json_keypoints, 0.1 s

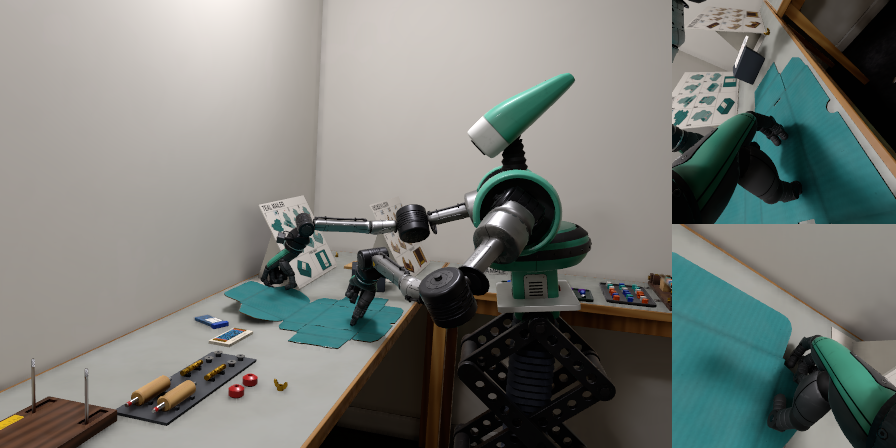R 699 -103 823, -17 5 -99, 94 -29 -17, 25, tips 16 19 106, 16 75 108, 6 43 74, -10 40 66, -21 39 60. L 429 60 818, 33 -3 -94, -3 100 -4, 61, tips 13 -8 124, 22 -85 125, 6 -83 125, -10 -40 65, -21 -40 58. Base. Camera 128 1681 1292, 22 -97 -14, -97 -23 5
{"right": {"points": [718.7, -108.6, 940.9, 677.7, -96.4, 826.5, 720.1, -109.2, 818.8], "thumb": [16.2, 19.0, 106.3], "index": [16.4, 74.5, 107.6], "middle": [6.5, 43.3, 74.3], "ring": [-9.8, 40.1, 66.2], "little": [-21.5, 39.0, 59.8]}, "left": {"points": [388.8, 63.9, 931.3, 427.5, 100.8, 816.6, 429.6, 20.0, 819.8], "thumb": [13.0, -8.1, 124.1], "index": [22.2, -84.6, 125.1], "middle": [5.9, -83.3, 125.3], "ring": [-9.9, -40.5, 64.8], "little": [-21.0, -39.7, 58.0]}, "base": [0.0, 0.0, 0.000]}

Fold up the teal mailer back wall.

{"right": {"points": [711.2, -111.2, 932.1, 667.1, -96.8, 819.2, 708.7, -110.0, 810.0], "thumb": [16.2, 19.7, 106.2], "index": [16.3, 73.9, 107.7], "middle": [6.4, 43.2, 73.6], "ring": [-9.9, 40.1, 66.2], "little": [-21.0, 39.0, 59.0]}, "left": {"points": [392.3, 67.3, 915.3, 429.8, 102.0, 800.0, 431.3, 24.1, 803.4], "thumb": [15.4, -10.8, 124.8], "index": [23.7, -83.6, 125.5], "middle": [5.9, -83.1, 125.4], "little": [-20.8, -39.7, 58.5]}, "base": [0.0, 0.1, 0.000]}
